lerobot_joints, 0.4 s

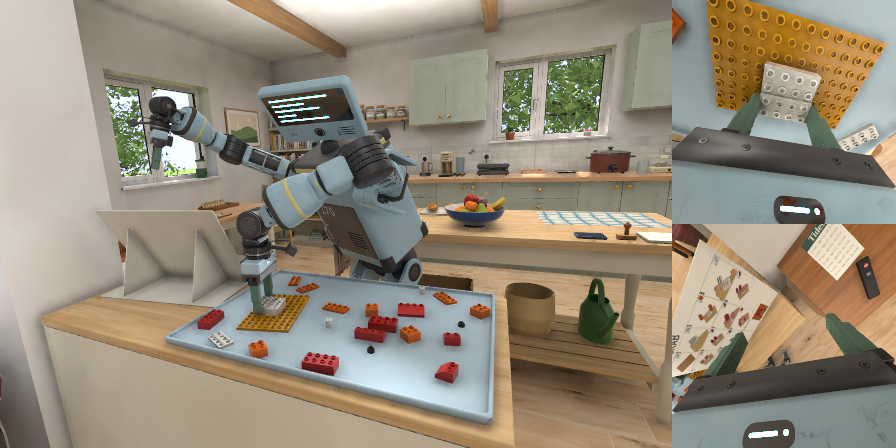R joints 143 31 -80 49 -95 108 -158, 643 -342 387, 25 -3 -97, -9 -100 1, 110. L joints -41 140 50 99 -76 63 3, 525 255 36, -1 1 -100, 72 69 0, 63. Torso joints 394. Base. Camera 839 1057 407, -56 -81 -21, -82 58 -5
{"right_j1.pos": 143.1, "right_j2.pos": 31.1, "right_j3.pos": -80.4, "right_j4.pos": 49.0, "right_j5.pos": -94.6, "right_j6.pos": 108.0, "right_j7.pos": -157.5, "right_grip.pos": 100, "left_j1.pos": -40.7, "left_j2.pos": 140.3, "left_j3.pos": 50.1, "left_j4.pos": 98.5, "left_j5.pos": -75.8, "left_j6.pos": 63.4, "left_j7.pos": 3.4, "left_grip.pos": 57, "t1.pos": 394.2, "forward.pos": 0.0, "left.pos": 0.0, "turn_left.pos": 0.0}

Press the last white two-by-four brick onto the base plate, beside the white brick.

{"right_j1.pos": 143.1, "right_j2.pos": 30.6, "right_j3.pos": -80.5, "right_j4.pos": 48.1, "right_j5.pos": -94.8, "right_j6.pos": 107.9, "right_j7.pos": -157.9, "right_grip.pos": 100, "left_j1.pos": -42.2, "left_j2.pos": 141.1, "left_j3.pos": 49.4, "left_j4.pos": 97.8, "left_j5.pos": -76.6, "left_j6.pos": 61.9, "left_j7.pos": 3.6, "left_grip.pos": 48, "t1.pos": 393.9, "forward.pos": -0.1, "left.pos": 0.1, "turn_left.pos": 0.0}
